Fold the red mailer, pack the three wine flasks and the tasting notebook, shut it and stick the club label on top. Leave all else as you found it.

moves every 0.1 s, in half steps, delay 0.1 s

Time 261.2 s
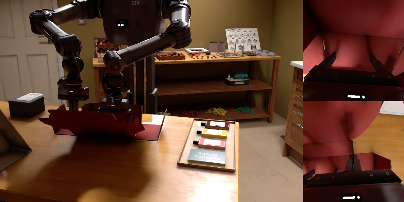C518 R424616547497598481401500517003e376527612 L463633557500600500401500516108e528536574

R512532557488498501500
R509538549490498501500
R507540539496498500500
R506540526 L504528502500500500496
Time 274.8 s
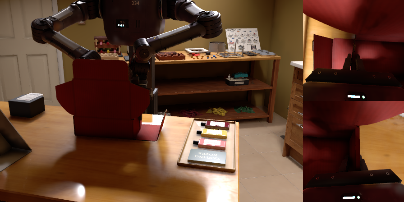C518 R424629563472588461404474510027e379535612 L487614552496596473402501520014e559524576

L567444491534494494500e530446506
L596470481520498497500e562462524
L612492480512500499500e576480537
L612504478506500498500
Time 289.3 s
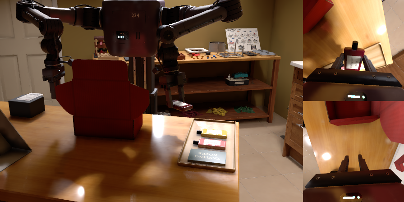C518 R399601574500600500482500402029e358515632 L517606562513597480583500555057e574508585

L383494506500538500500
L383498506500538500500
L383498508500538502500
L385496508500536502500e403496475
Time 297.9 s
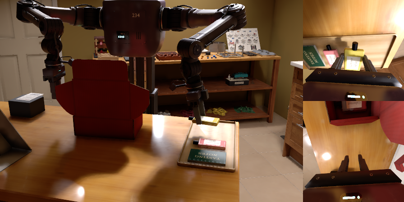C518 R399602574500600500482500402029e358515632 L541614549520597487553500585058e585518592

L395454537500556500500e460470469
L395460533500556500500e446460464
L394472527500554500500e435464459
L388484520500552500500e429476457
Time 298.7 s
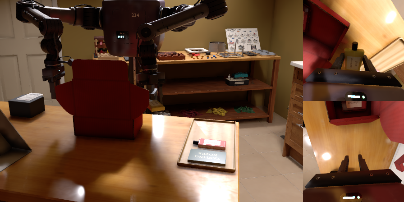C518 R399602574500600500482500402029e358515632 L495605558506597477597500523058e555508576

L389500516500552502500e417500480
L397508515500548502500
L425540511500532500500e437536484
L456574505498514500500
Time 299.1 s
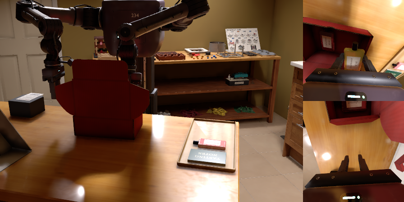C518 R399602574500600500482500402029e358515632 L471607560497597477599500485058e538511572

L476600502498504502500
L488604501
L498574502
L504536502
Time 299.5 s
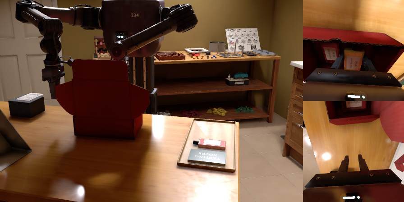C518 R399602574500600500482500402029e358515632 L465629561496597477598500481058e531523570

L504514502
L504506502500500500511
hold
L504500500
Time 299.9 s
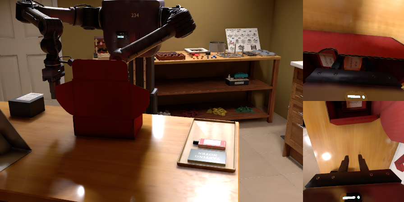C518 R399602574500600500482500402029e358515633 L465632561496597476598500481058e531525570

hold
hold
hold
L504494502
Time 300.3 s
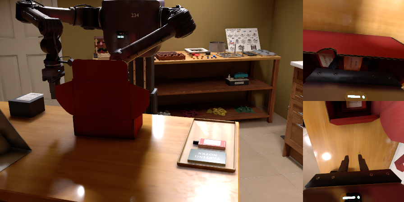C518 R399602574500600500482500402029e358515632 L465632561496597476598500482069e531525570

L504478502
L502454502
L504418504
L512396505500498500500e528438506
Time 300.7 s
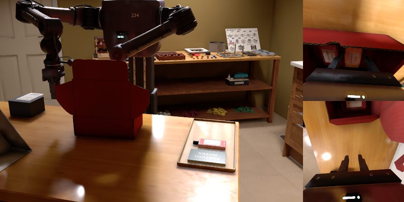C518 R399602574500600500482500402029e358515632 L465622561495597476598500481069e533519571

L536410502500486500500e537444509
L564438496500474500500
L597468491500462500500
L617490486500452500500
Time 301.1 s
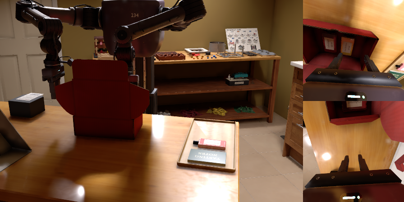C518 R399602574500600500482500402029e358515632 L478607560500597476600500500069e546511573

L625498485502448500500e589500524
L625498485500450500500e580482532
L623496486500450498500e580480538
L621496484500450498500e577498539
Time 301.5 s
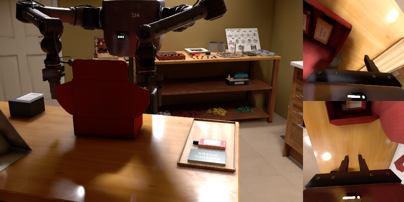C518 R399602574500600500482500402029e358515632 L506607557509597478592501538069e566508581

L614504472500450498500e570512537
L605512455500450500508e550516530
L593520434500450500500
L580524417500450498500
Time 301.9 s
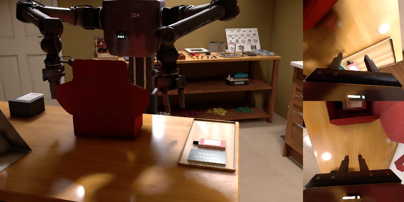C518 R399601574500600500482500402029e358515632 L529609547516597483571501571069e578511588

L576528411500448498500
L574528411500448500500
L574528411498450500500
L570526417498454500500e452518467
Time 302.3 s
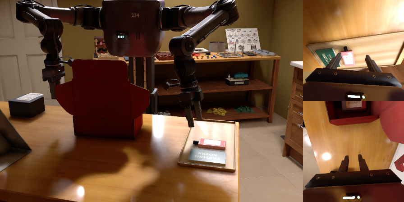C518 R399602574500600500482500402029e358515632 L549617524522597493533500594077e574516584

L541514451498472500500e464514475
L511502485e483506489
Le490502493
hold
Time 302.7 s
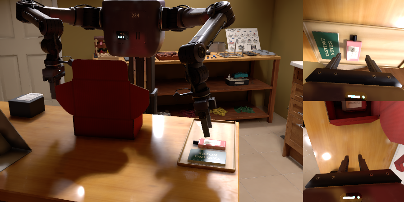C518 R399601574500600500482500402029e358515633 L552618520523597494526500597077e571517581

hold
hold
L500530502
L502558502
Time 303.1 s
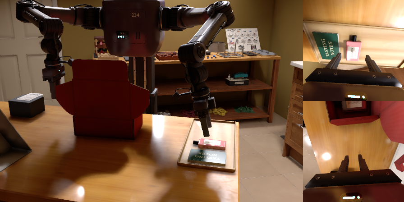C518 R399602574500600500482500402029e358515632 L552623520523597494526500597077e570519581

L502556504
L500540502500500500500
L498524502
L498514504
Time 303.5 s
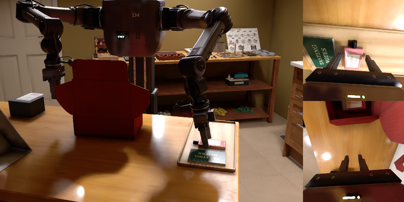C518 R399602574500600500482500402029e358515632 L552631520523597494526500597077e568524579

hold
hold
L502500502
L502500502500500500476
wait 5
